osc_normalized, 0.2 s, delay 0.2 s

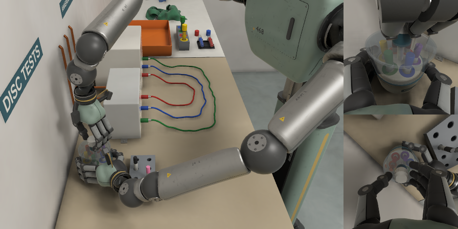R 670 -107 126, 1 0 -100, -56 83 -1, 39, tips 0 -29 145, 23 27 146, 0 28 147, -23 27 146. L 668 -107 38, 19 -95 -25, -98 -20 -1, 94, tips 0 54 145, 23 -55 147, 0 -58 147, -23 -59 147. Base. Camera 778 644 790, -35 -70 -62, -90 44 2

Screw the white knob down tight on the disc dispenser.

[-0.005, 0.001, -0.001, -0.011, 0.003, 0.642, 0.38, 0.000, 0.000, 0.000, 0.000, 0.000, 0.000, 0.000, 0.000, 0.000, 0.000, 0.000, 0.000, 0.000, 0.000, 0.000, 0.000, 0.000, 0.000, -0.26, 0.000, 0.000, 0.000, 0.000, 0.000, 0.000, 0.000, 0.000, 0.000, 0.000, 0.000, 0.000, 0.000, 0.000, 0.000]
